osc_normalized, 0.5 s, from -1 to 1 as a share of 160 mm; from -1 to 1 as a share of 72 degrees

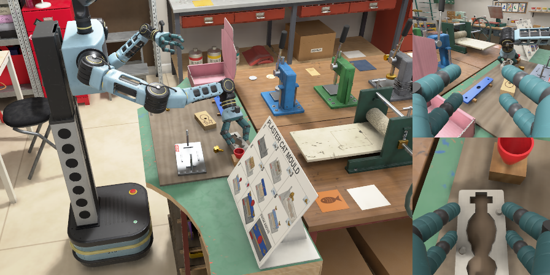R 617 -401 896, 12 -62 -78, -98 -19 0, 43, tips 19 -30 131, 19 29 131, -19 35 132, -19 -35 132. L 451 151 1097, 57 -82 -7, -82 -57 3, 42, tips 19 29 131, 19 -29 131, -19 -29 131, -19 29 131. Base. Camera 241 -1808 1903, 14 81 -57, 98 -19 -2

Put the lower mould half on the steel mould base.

[-0.306, 0.005, 0.276, 0.000, 0.000, 0.000, 0.21, 0.000, 0.000, 0.000, 0.000, 0.000, 0.000, 0.000, -0.039, -0.010, 0.000, 0.027, -0.014, 0.000, 0.000, 0.000, 0.000, 0.000, 0.000, 0.25, 0.000, 0.000, 0.000, 0.000, 0.000, 0.000, 0.000, 0.000, 0.000, 0.000, 0.000, 0.000, 0.000, 0.000, 0.000]
